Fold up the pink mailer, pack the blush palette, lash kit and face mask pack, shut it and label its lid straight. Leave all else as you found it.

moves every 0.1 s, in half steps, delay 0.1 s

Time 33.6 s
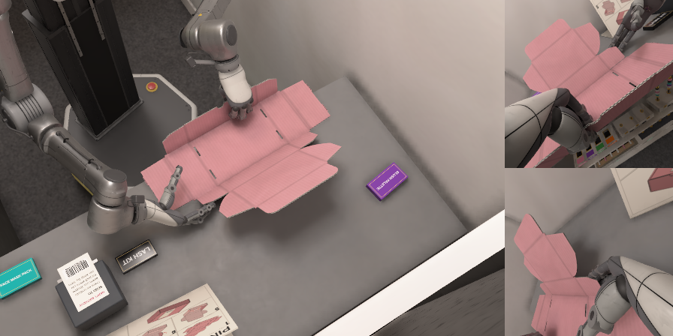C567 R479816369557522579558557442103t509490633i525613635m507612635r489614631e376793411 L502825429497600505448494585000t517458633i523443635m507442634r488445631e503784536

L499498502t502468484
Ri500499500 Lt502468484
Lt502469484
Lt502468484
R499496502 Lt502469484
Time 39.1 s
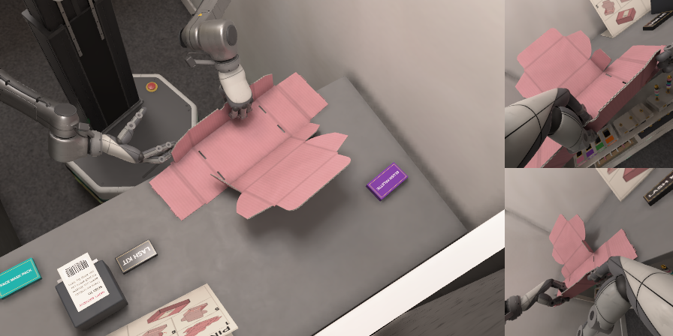C567 R455814408571507570563537432103t509490633i524607637m507613636r489613632e333788442 L502825429497600506448494585000t517458633i525442635m505445633r489448630e503784535

R559492505501498498500i502509497e551520491 Lt497468484i494514493m500506497
R555494519499498497500 Lt496469485i497519491
R548498531498496499500 Lt495469485i500522489
R537500537i500502500e518506494 Lt496469485i497519491
R526502537501498498500i499500500e505502489 Lt496468484i495512494
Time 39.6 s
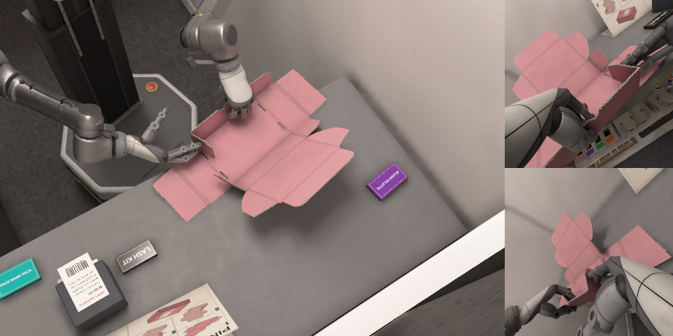C567 R470813410569506572566536434103t509490633i525613634m506613635r489613632e345793440 L503825430497600506447493585000t517459633i528444634m506446632r489449629e503784535

R515504532i499498501 Lt496468484i497516492m500506497r500503499
R508504527499498497500 Lt495468484i500519490
R504502521r500499500 Lt495469485i498516493
R501500513 Lt495468484r500504498
Lt495468484i496513494
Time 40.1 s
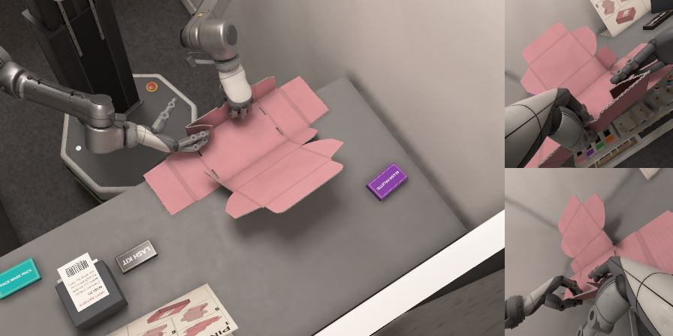C567 R475814418568505573567535434103t509490633i524611635m507613635r489614631e346793441 L502825430497600506448494585000t517459633i526444634m506445633r489448630e503784535

R495498496 Lt496467484i494504498
R493496480502500501500 Lt496467483i494506497
R484494465501502503500 Lt496468484i496512494
R470494457 Lt495468485i497514493
R454498455501502498500 Lt495469485i497515493
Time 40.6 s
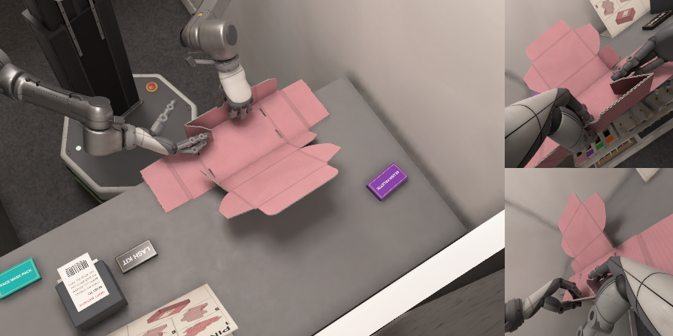C567 R474813414569505572566536434103t509490633i524611635m507613635r489614631e345793439 L502825430497600506448494585000t517458633i524444634m506445633r488447630e503784535

R439508455503500493500 Lt495469485
R423516466505498487500e447476471 Lt495468485i497514494
R414516482506498485500e451478499 Lt495469485i498516492
R412514502506498485500 Lt494469485i498516492
R416516519506498485500 Lt495468485i496511495r500505498
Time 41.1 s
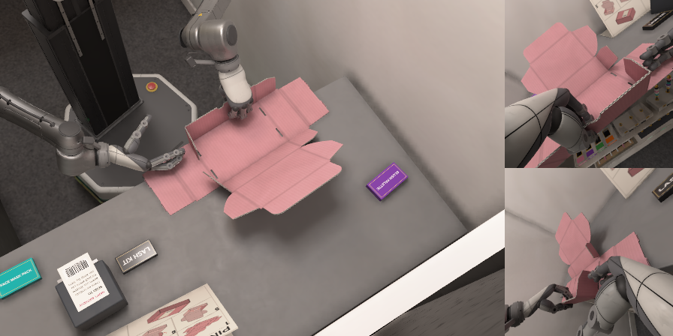C567 R456816404569498572569533435103t509490633i524611635m507613635r489613631e332788432 L502825429497600506448494585000t517459633i527444634m506445633r488448630e503784535

R425530523506498485500 Lt495467484i494506497m500505498
R440554518506496485500 Lt495467484i495508496m500505498r501506497
R458576513508496486500 Lt495468485i496512495
R475588507508496486500 Lt494469485i496515493
R490574504505498489500 Lt494469485
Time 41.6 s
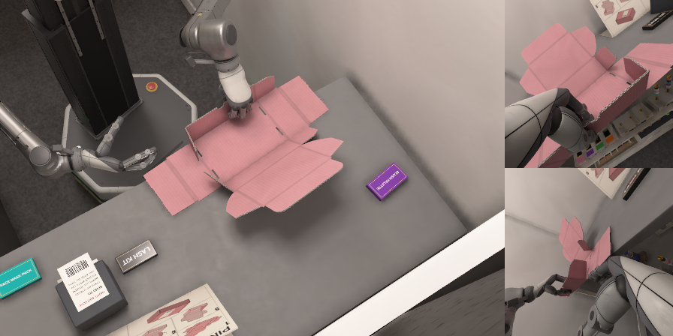C567 R438827408567485573574527438103t509490633i524611635m507613635r489613631e330787440 L502825430497600506448494585000t517458633i525443634m506445633r489448630e503784535

R497536503 Lt494469485i497516493
R498508504 Lt494469485i499517492
Lt494469485
Lt494469485i498516492
R496498498 L496500498503500503500t493469485i501519490
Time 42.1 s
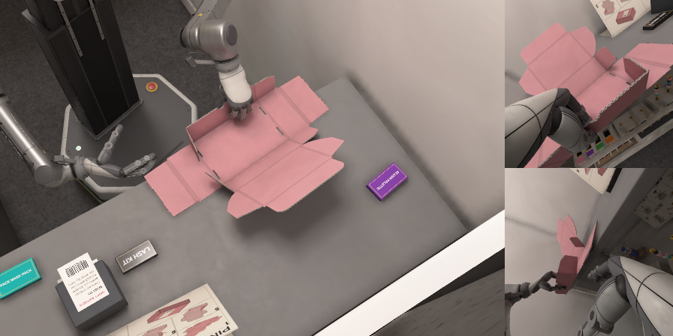C567 R436837409565480573576524439103t509490633i524611635m507613635r489613631e337790439 L502825429497600506448494585000t517459633i520444634m506445633r489448629e503784535

R487500495 L490500492508504506500t493469485i501520490
R480502492500502500500 L484500487511506509500t493469485i500518491
R478502491 L480498485513506510500t493469484i499516492
R477500493500502500500 L480498485513506510500t493469485i498513494
R477500493 L482500486515508511500t493468485
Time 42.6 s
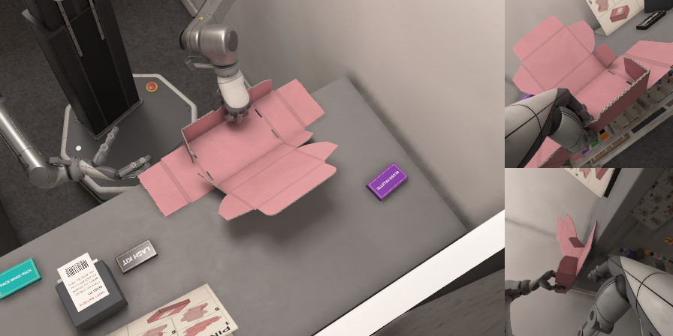C567 R433837407566480573575524439103t509490633i524611635m507613635r489613631e336790438 L499825427492599513451485586000t517459633i524445634m506445633r489449629e504784529

R479500493501504498500 L482500486515508511500t493469485i499517492
R480502492 L483498484513508510500t493469485i497514493
R483500495500502500500 L485498489512506507500t493469485
R490500498 L492498494t493469485i499517492
Lt493469485
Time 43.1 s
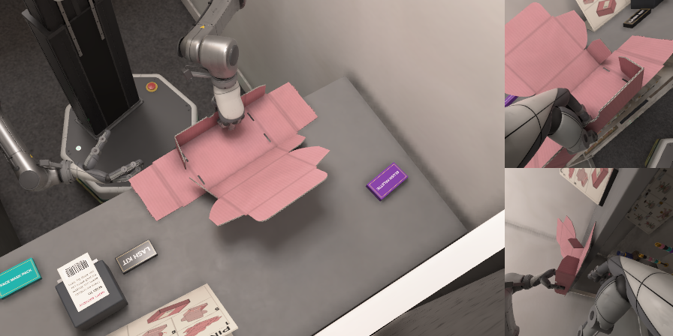C567 R427838404567479571574524437103t509490633i524611635m507613635r489613631e334789439 L495825424486596525458471586000t517459633i522444634m506445633r489450629e506782519

R499498502 Lt493469485i500519491
Lt493469485i502521489
R501498503 L500500504t493469485i501519490
L500500504501504503500t493468485i498515493
R503498503 L503500503501508503500t493468485i498514494
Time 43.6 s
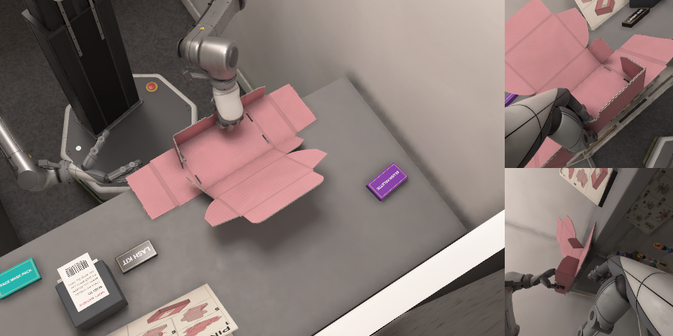C567 R427838404568480571574524437103t509490633i524611635m507613635r489613631e334789439 L494825423485595526459470586000t517459633i524445634m506446633r489450629e506782518

R505498504498502499500 L503500503502508501500t493468485i499515493
R504498506 L503500503502506501500t493469485i500518491m500505497
R502500505500502500500 L502500505501506503500t493469485i497515493
R503500503 L502498505501508503500t493468484i497512494
R503498503 L503498503502508501500t493468484i499516492
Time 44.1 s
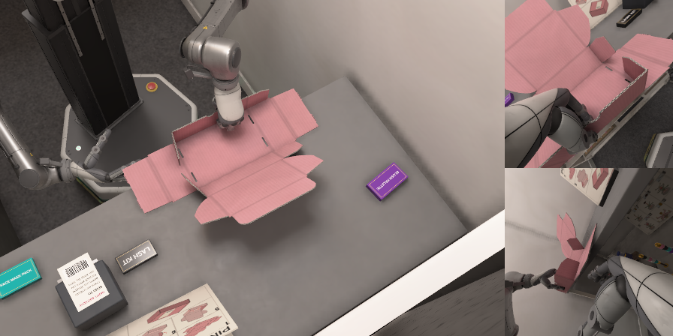C567 R428838405568480570573524436103t509490633i524611635m507613635r489613631e334789440 L495825424486595528465469588000t517459633i522444634m506445633r489450629e508781519

R503498503 L503500503502506501500t493469485
Lt493469485i496512495
Lt493468484i495507497r500504498
R499498502 Lt493468484i495508497m500504498
Lt493468485i496513494
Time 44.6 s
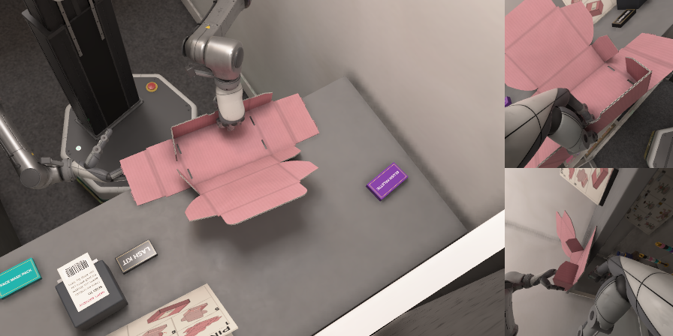C567 R429838405568480570573524436103t509490633i524611635m507613635r489613631e334789440 L496825424487595529469468590000t517459633i526444634m506445633r489449629e510780519

Lt493469485
L499500502500496500500t493469485i497514493
L499500502500492500500t493469485i498515493r500505497
R497498501 L499500502502492501500t493469485
L497500501502494501500t493469485i497512495m499505498
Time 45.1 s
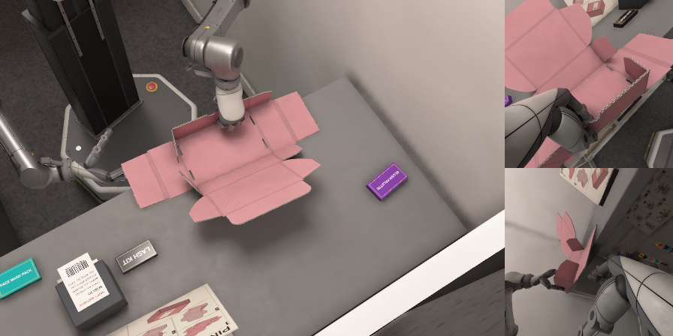C567 R429838405568480570573524436103t509490633i524611635m507613635r489613631e334789440 L496825424487595528466469589000t517459633i525444634m507445633r489449629e509781519

R497500501500502500500 L497500501500494500500t493469485i496510496r499504498
L499502502500494500500t493469485i496511495
R497498501 L501500503502492501500t493469485i497513494
L499500502t493469485i497513494
L499500502t493469485m500506497
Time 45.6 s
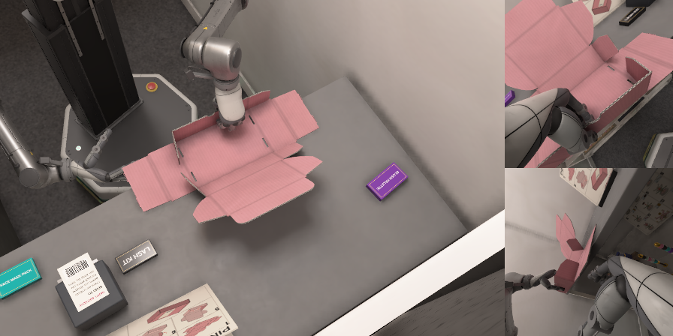C567 R428838405569480569572524435103t509490633i524611635m507613635r489613631e334789441 L495825424485595528461469587000t517459633i526444634m506445633r488448629e507782519

L499500502499498502500t493469485i496511495
Lt493469485i497512494
Lt493469485i497513494
R503498497 Lt493469485m499505497
R510496487 Lt493469485i496512495
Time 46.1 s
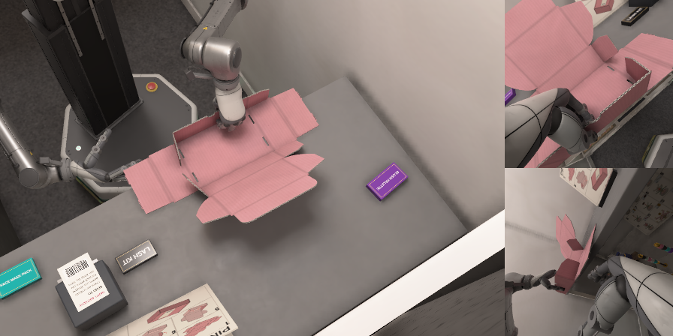C567 R428838405569480569572524435103t509490633i524611635m507613635r489613631e334789441 L495825424484595527460469586000t517459633i526444634m507445633r488449628e507782519

R514494478500502500500 Lt493469486
R514494476500504500500 Lt493469485
R512486481t500502501i500499500m500497500r500498500 Lt493469485i497514493m500506497
R508470490t500507502m500498500 Lt493469485
R505458498t500503501i500502500m500499500r500499500 Lt493469485
